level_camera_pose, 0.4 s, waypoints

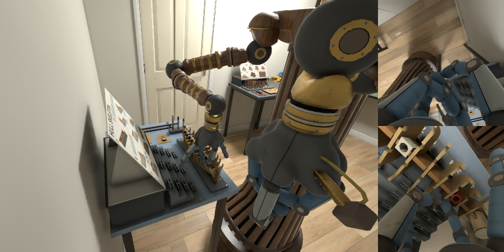R 94 552 660, -8 100 -2, 41 2 -91, 2, tips 0 -12 178, 126 0 173, 0 10 178, -117 0 177. L 161 289 212, 1 100 0, -73 1 -68, 4, tips 0 16 165, -25 0 113, -1 -7 177, 15 0 151. Base. Camera 645, 2 49 87, 100 -4 0
R523638415492600498541502409002t500500500i500500500m500500500r500500500 L540572303501600500427501432004t500500500i500500500m500500500r500500500 B500500500

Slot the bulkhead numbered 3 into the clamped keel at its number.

R523638415492600498541502409009t500497499i501500500m500505500r501500500 L540572303501600500427501432003i499500501m500499499r502500498
